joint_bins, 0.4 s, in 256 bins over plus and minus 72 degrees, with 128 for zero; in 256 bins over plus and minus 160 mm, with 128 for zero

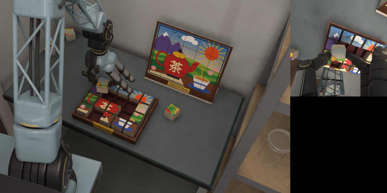R joints -12 27 -10 127 6 27 81, 568 24 135, 0 -3 -100, 12 -99 3, 41, tips 0 -34 176, 30 112 167, 0 30 178, -30 115 166. Torso joints 573. Base. Camera -281 -322 1242, 60 12 -79, 27 -96 6

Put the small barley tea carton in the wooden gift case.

136 129 123 130 136 126 133 44 128 128 128 128 128 128 128 128 128 128 128 128 128 128 128 128
